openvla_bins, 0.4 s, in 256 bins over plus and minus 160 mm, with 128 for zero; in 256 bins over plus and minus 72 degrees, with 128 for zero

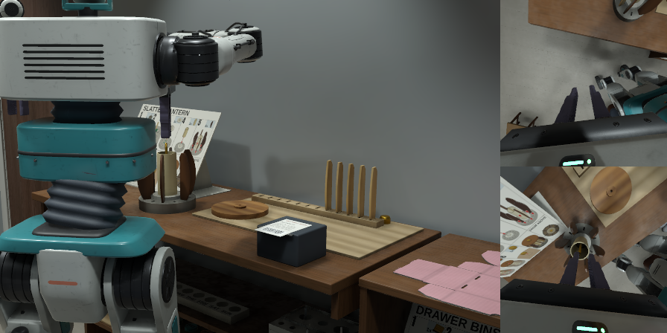R -246 -97 1834, 0 98 20, 0 20 -98, 23. L -613 -148 1660, 0 98 19, 92 7 -38, 30. Base. Camera 482, 0 -98 -19

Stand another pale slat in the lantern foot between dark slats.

214 133 107 128 109 125 46 128 128 128 128 128 128 59 128 128 128
